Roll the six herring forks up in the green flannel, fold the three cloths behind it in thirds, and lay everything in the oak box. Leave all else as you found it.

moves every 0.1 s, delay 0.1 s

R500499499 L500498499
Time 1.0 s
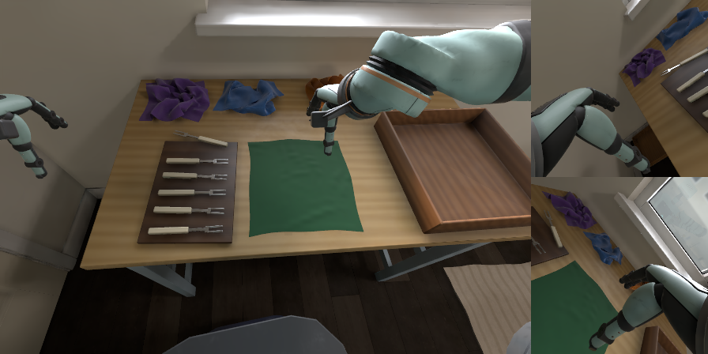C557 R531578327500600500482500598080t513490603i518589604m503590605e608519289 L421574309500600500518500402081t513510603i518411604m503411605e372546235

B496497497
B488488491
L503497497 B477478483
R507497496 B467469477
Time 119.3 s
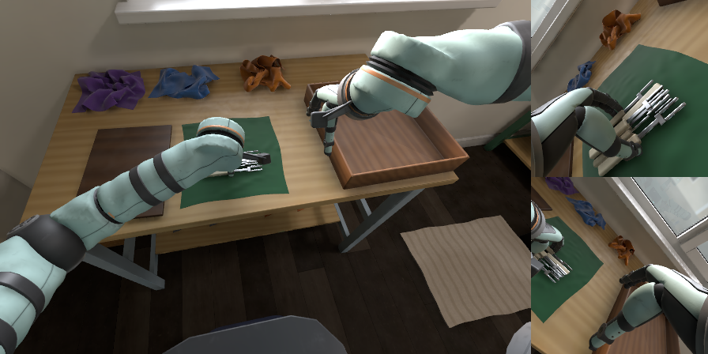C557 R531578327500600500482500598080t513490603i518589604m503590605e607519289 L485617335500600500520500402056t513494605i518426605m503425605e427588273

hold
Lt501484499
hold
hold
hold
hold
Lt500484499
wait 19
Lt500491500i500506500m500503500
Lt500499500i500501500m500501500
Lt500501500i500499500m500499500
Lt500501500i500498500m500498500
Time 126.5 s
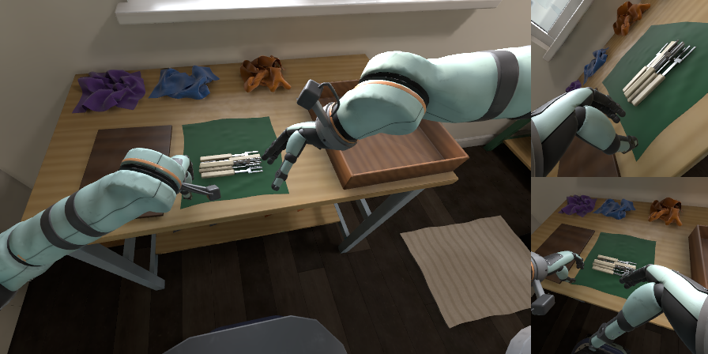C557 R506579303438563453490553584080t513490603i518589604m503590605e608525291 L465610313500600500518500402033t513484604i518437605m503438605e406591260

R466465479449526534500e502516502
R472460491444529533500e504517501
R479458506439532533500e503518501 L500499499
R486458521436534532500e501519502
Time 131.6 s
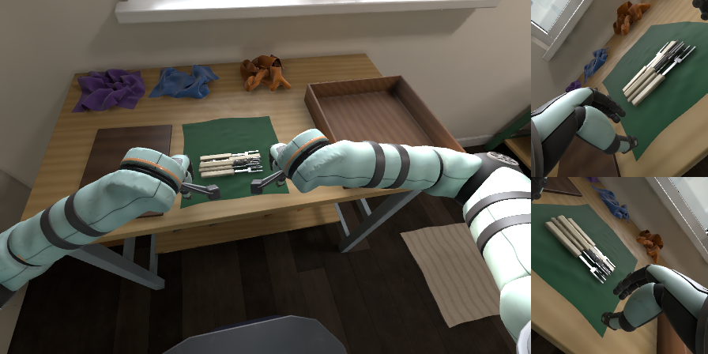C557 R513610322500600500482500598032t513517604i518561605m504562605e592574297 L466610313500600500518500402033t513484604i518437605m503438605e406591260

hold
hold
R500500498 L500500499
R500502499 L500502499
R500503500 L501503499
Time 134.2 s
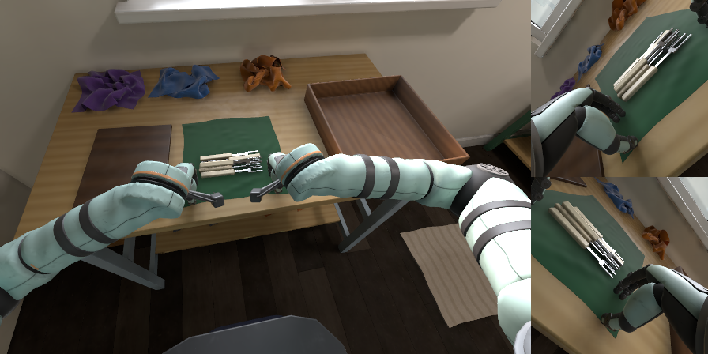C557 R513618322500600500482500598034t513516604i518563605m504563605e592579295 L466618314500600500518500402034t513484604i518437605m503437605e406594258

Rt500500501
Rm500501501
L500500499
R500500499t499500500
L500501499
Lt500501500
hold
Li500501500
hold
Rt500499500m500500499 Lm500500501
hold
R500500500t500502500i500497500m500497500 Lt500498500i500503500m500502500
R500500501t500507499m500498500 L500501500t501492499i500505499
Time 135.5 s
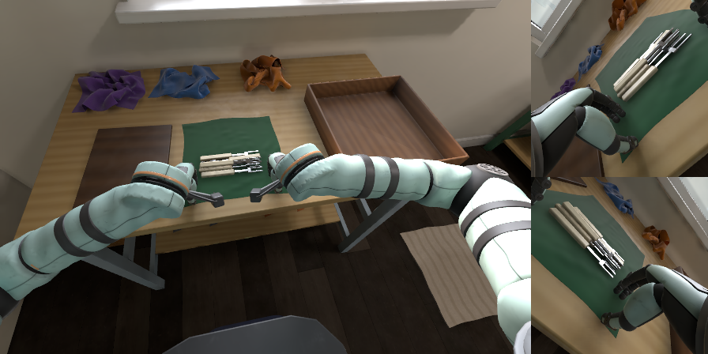C557 R513618322500600500482500598033t513516605i518563605m504563605e592579295 L466618314500600500518500402034t513484604i518438605m503438605e406594258

R500500502t501518496i500490498m500495499 L500500501t502480495i500512497m500506498
R500500502t503530490i499482495m500491497 L499500502t503468489i499520494m500510497
R499500502t504532486i499479493m500488497 L499500502t503469487i499520494m500512497
R499499502t503524488i499483494m500489497 L500499502i499515495m500510498
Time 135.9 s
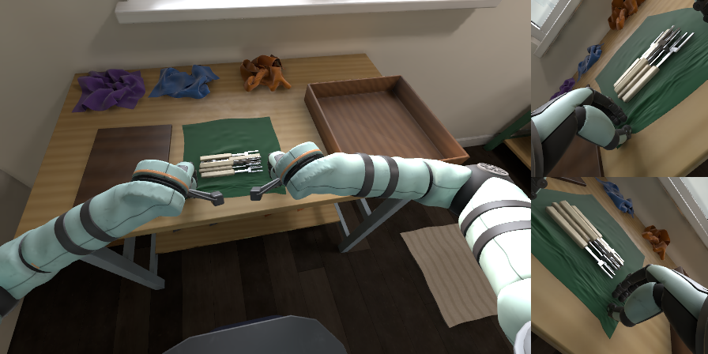C557 R513618323500600500482500598003t514537600i517550602m504556603e592579295 L466618315500600500518500402001t515462599i517452602m503445603e406594258

R499498501t501510496i500491497m500493499 L500499501t502487494i500512495m500508498
R499498501t499483507i501506503m500504503 L499500501i500514495m500506499
R499498502t499487508i501503503m500502504 L499500502t502488494i500515494m500505499
R500499502t499490506i501502502m500500503 L500501502t502487493i499516493m501505499
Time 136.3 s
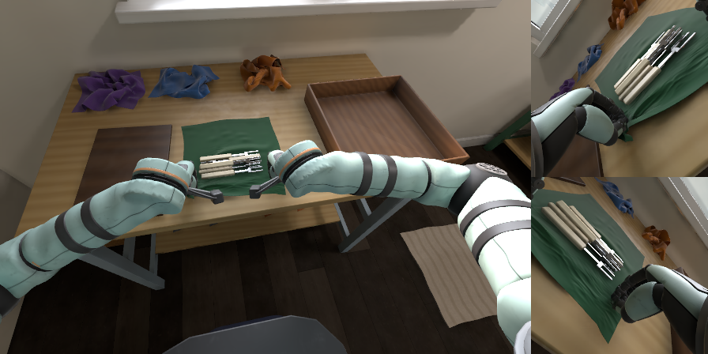C557 R513618324500600500482500598000t514538600i517550603m504550603e592579295 L466618316500600500518500402000t514456597i517453603m503454601e406594258

R500499502t499499502i500499501 L500501502t503485492i499516493m501505499
R500500502t500504501i500497501m500496501 L500501502t504484492i499516493m501505499
R500501502m500495500 L500501502i497515493m500506498
Rt500504500i500496500m500495500 Lt504484491i497515493m500507498
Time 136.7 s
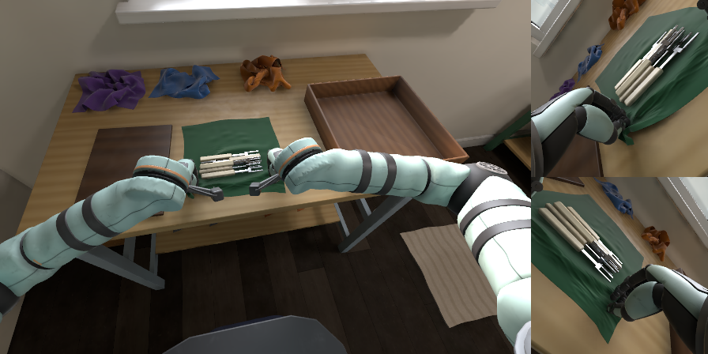C557 R513618326500600500482500598002t513533605i517549605m504547605e591579296 L466619317500600500518500402000t513456598i519457602m504456602e406593259

R500499500t500507500i500494500m500495500 L500499500t500510506i499496503m499498503
Rt500507499i500494500m500495500 Lt500508506i499498503m500500503
Ri500494499m500495500 Li499500502m500502502
Rt500507498i500494498m500498499 L500501499t501503503i500503501m500504501
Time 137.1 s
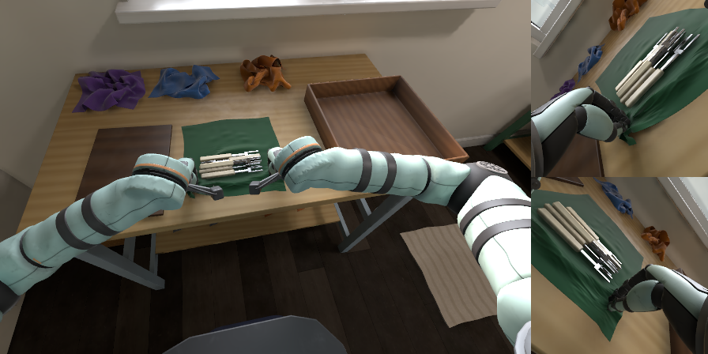C557 R512618326500600500482500598000t513536605i518545606m504542606e591579296 L466618318500600500518500402000t512460602i518456605m503456605e406593259

Rt502520493i499488495m500495497 Lt501500501i500505499m500505500
Rt505532485i498481491m501491495 Lt501499501i500506499m500505500
Rt507540476i497476486m501488492 Lt502494498i499507497m500503498
Rt507538477 Lt503481491i497516493m501507496
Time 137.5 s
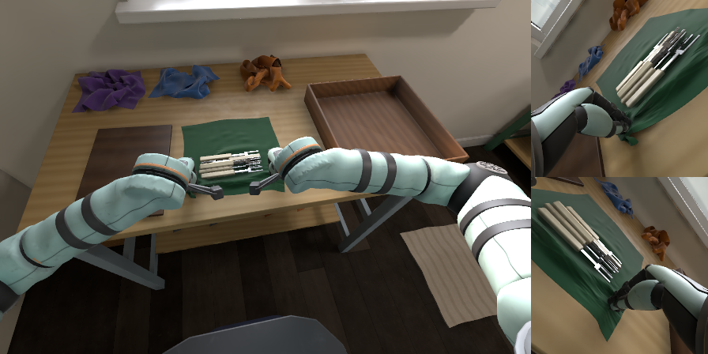C557 R513618326500600500482500598000t511540604i518540605m502540605e591579295 L465618318500600500518500402000t512461604i519456606m503460606e406593259

Rt508535478m502489493 Lt505468481i496524486m501512492
Rt507533479i497479487 Lt506467480i496524486
hold
hold
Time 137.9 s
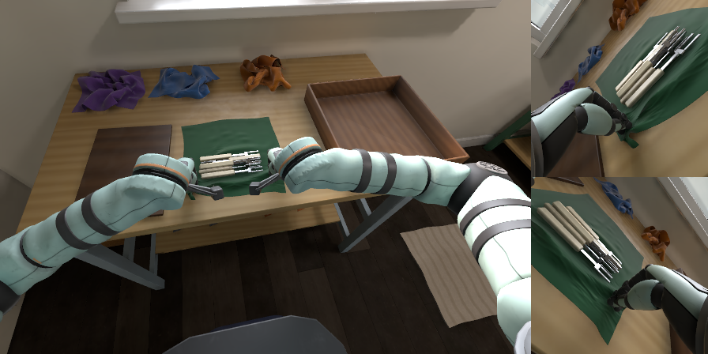C557 R513618326500600500482500598000t511543604i518539604m504540605e591579295 L466618317500600500518500402000t512456603i518462604m504460605e406593259

Li497520488m501512493
hold
Lt506472482
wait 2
Rt501496501i500503501m499502501
Rt500494500i501503501
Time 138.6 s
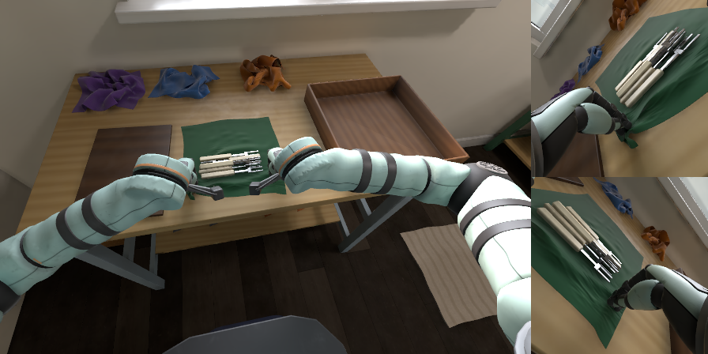C557 R513618326500600500482500598000t511543604i518539604m504540605e591579295 L466618317500600500518500402000t511454602i518461604m503461604e406593259

Rt503515491i499489495m500494497
Rt504526487i498482492m501491496
Rt507535480i498476486m502488493
hold
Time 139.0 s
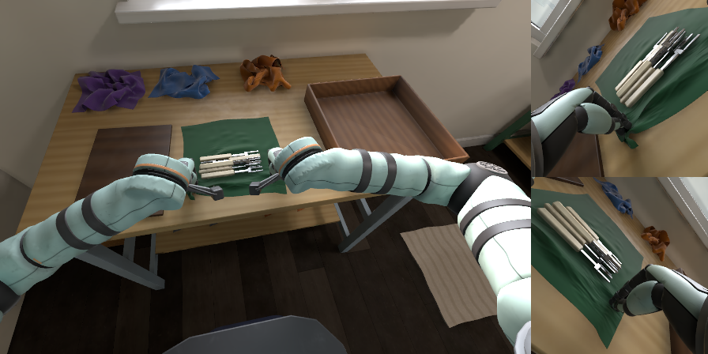C557 R512618326500600500482500598000t509541603i514540604m502541605e591579295 L466618317500600500518500402000t511453602i518462604m503461604e406593259

Ri499478487
hold
Ri497480488
Rt507531480
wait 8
Rm502488493
hold
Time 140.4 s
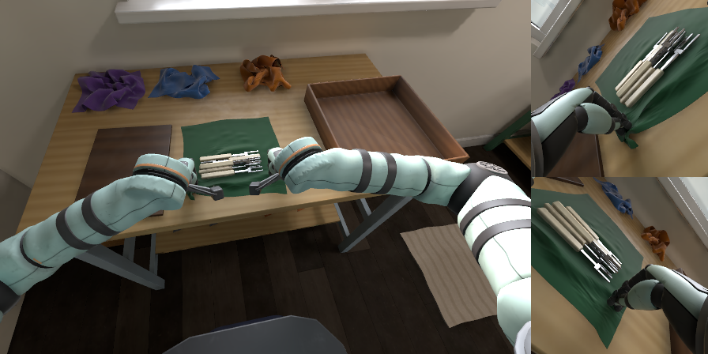C557 R512618326500600500482500598000t511547602i518538604m503540605e591579295 L466618317500600500518500402000t511453602i518462604m503461604e406593259

hold
Rt507528482
hold
Rt507527482
hold
Rm502488493
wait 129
R500495499t507526483 L500499498
R500493499t505519488i497485492m502491494 L500497498t505479488i498516491m501509495
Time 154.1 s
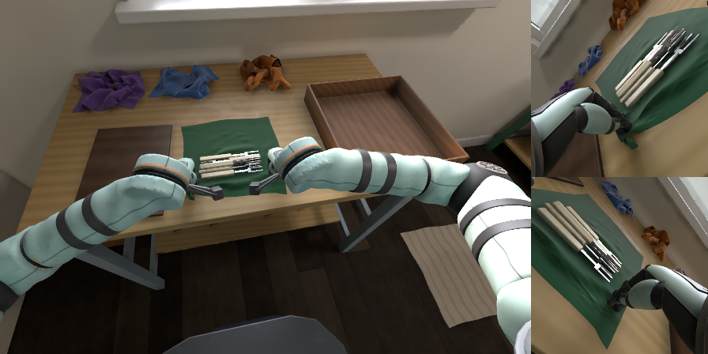C557 R513618326500600500482500598000t511549601i518538604m503540605e591579295 L466618317500600500518500402000t511453602i518462604m503461604e406593259

R500493499t503500498i499498498m500501498 L500496499t504483491i498513493m501508496
R500494499t502490503i500503501m501501500 L500494499t504486493i498511494m501507496
R500496497t502484503i500509501m501508501 L500493499t503488494i498510495m500507496
R499498495501500500500t501487504i501505501m501504501 L500493499t502490495i498509496m500506497
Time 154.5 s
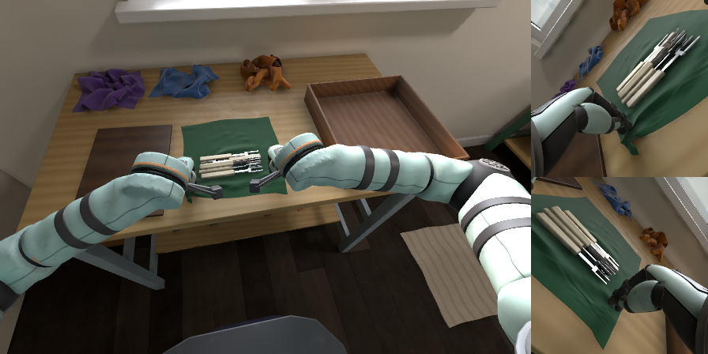C557 R513615325500600500482500598000t511547601i518540604m503541605e591577296 L466617317500600500518500402000t512453602i518462604m505460605e406593259

R499499494502500500500t500482503i501510501m500508500 L500493499t502491496i498508496
R499499493502500500500t500476503i502515502m499513501 L500494499t503492496i497508496
R499499495t499471504i503520503m499518502 L500496499t500509502i498497501m500497500
Rt499470504i502526504m500518502 Lt499509502m499497500
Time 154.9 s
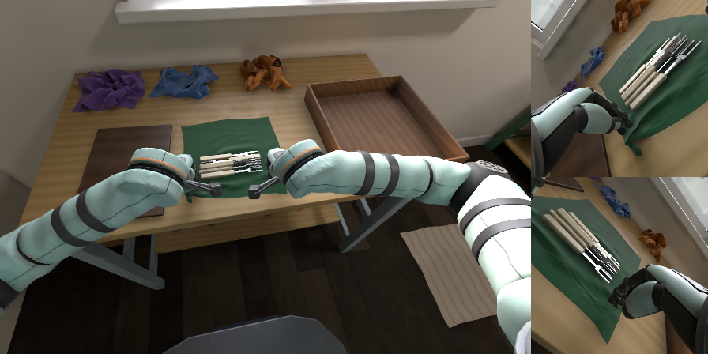C557 R512615323500600502482498598000t511539600i519545603m503548604e591578295 L465614317500600500518500402000t513454602i519461604m505461605e407592260

Rt500479501m501515500 Lt499508502i501499501
Rt500489500i499509500m501509500 Lt499507501i501500500m499498501
Rt501494500i498503499 Lt499506501
Lt498507501i501499500
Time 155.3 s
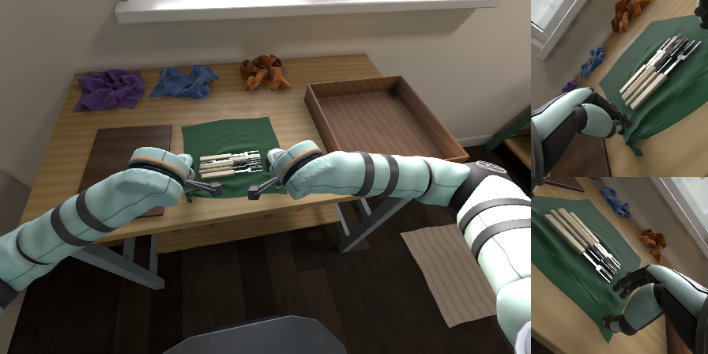C557 R512615323500600502482498598040t511513604i520566606m503566605e591579295 L465614317500600500518500402000t512456601i519460605m503461604e407592260

Lt498505501
Rt501500501 Li502498501
Ri499500500 Lt498504501i502498501m499498502
hold
Lt497504500
Lt497505500
hold
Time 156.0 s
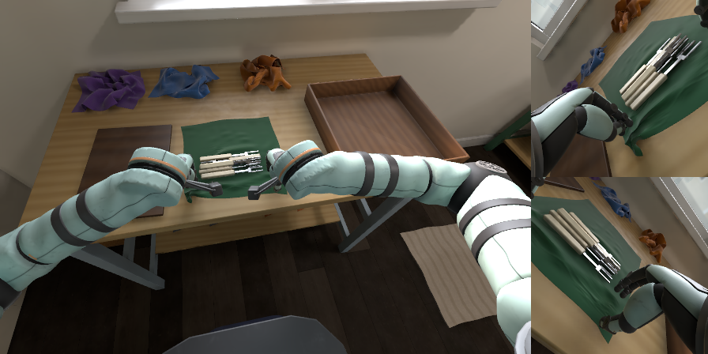C557 R512615323500600502482498598042t512512605i518567605m503567606e591578295 L465614317500600500518500402000t512457600i521460605m503461605e407592260

Lt497504501m500498501
Li501498501
hold
Lt496504501
Li501498501
Li502498501
L501498498501500500500t496505501i502497501m499497501
R500500499 L501498497t496511502i502493502m499492501
R500501500 L501498496502500500500t496513502i501492502m499491502
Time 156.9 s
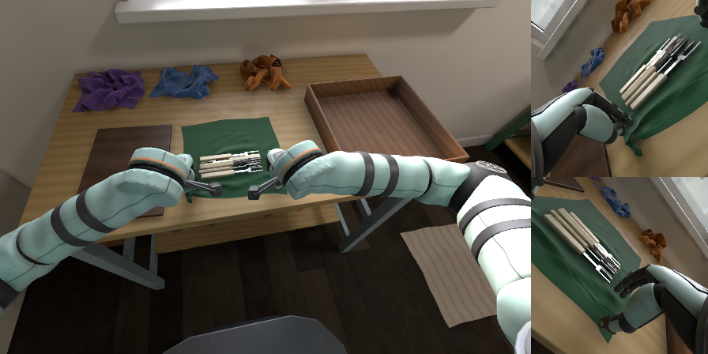C557 R512615323500600502482498598042t512512605i518567605m503567606e591579295 L466614317500600500518500402000t512457599i522460605m503461605e407592260

R500502500 L500498496t496520503i501486503m500485502
R500502499 L500498496501500500500t498510502i500493502m500493501
R500502499 Lt501510501i499491500m501492499
R500501499 L501499498t502502501i498497499m501498499
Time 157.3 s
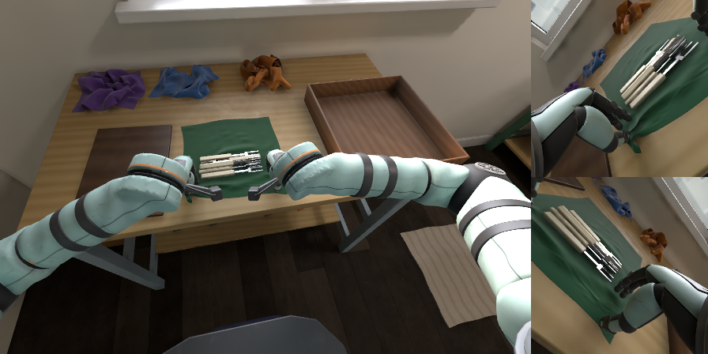C557 R512617323500600502482498598042t512512605i518567605m503567606e591579295 L466614316500600502518502402012t508473602i523449608m502449606e406593259

R500501499 L501500498t502507501i498493499m501493499
R500501499 Lt502508501i499491499m500491500
R500502499 L501500499m500492500
Lt501504501i498495499
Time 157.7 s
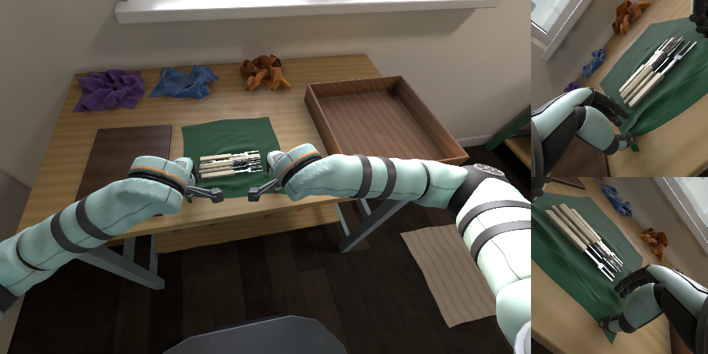C557 R512618324500600502482498598042t512512605i518567605m503567606e591580295 L466615316500600503518502402024t510479603i521443607m503443605e406593259

R500498499t501501500 L500498499
Lt501500501
Li499500500
hold
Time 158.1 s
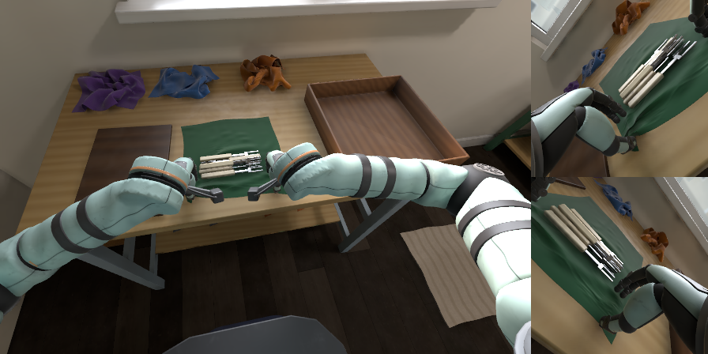C557 R512617324500600502482498598042t512512604i518567605m503567606e591580295 L466615315500600502518502402032t511483604i519438606m503438605e406593259

L500498499
R500499499
hold
R500501499
hold
